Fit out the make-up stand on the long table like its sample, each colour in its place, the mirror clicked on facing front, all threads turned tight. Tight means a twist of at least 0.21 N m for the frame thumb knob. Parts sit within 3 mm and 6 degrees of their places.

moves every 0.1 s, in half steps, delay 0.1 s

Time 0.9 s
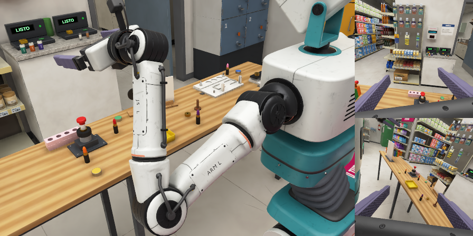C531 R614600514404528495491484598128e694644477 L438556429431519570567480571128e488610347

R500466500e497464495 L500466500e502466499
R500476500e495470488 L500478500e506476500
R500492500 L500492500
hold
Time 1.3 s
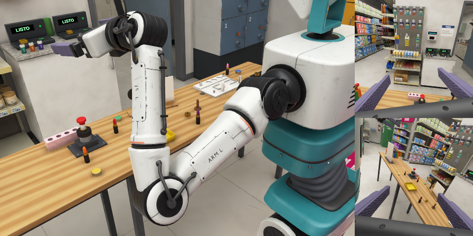C531 R614594514404528495491484598128e693636475 L438550429431519570567480572128e488603347

hold
hold
hold
R495498526498508499500 L498502501505500495500
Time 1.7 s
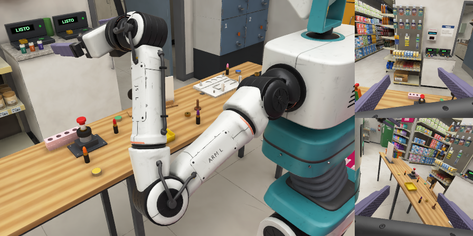C531 R614595514404528495491484598128e693636475 L438550430431519570567480571128e488603347

R491496554498516499496 L495508503509498488500
R484496572496522499500 L492514506516498480500
R479496583494530498493 L492516508520498474500
R477494591494534498500 L492518508520498472500
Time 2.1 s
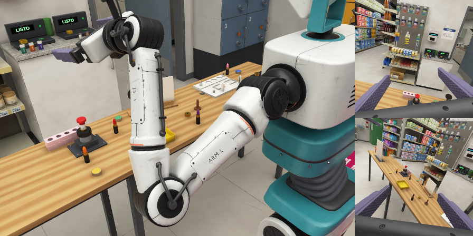C531 R611594527404529507503487599125e694634479 L437552431433520571563466570128e489604347

R482494597494536500497 L492518508522496473500
R489496599494538500500 L493518511522496473500
R495498600494540498497 L493518511520498472500
R500498599494538498500 L493518511520498472500
